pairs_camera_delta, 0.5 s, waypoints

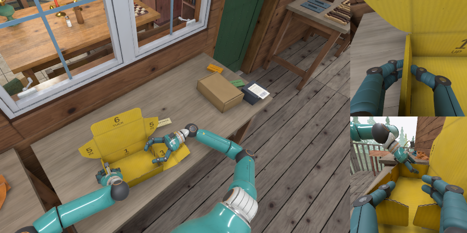R -114 178 1019, -84 46 -30, -55 -74 39, 55, tips 0 -37 145, 12 35 146, -12 35 146. L -316 258 1001, -48 -7 88, 85 -30 44, 4, tips 0 10 142, 12 -11 143, -12 -10 143. Base. Camera 1006, 4 -62 -79

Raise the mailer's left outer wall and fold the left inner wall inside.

R: position x=-1 y=+7 z=+7 rotation rx=+1.5 ry=-0.8 rz=+0.6 grip=+2 thumb thumb_x=+0 thumb_y=-2 thumb_z=+0 index index_x=+0 index_y=+0 index_z=+0 middle middle_x=+0 middle_y=-1 middle_z=+0 | L: position x=-6 y=+1 z=-1 rotation rx=+5.3 ry=+6.6 rz=-5.2 grip=-4 thumb thumb_x=+0 thumb_y=-18 thumb_z=-9 index index_x=+0 index_y=+14 index_z=-6 middle middle_x=+0 middle_y=+12 middle_z=-4 | base forward=+0 left=+0 turn_left=+0.0
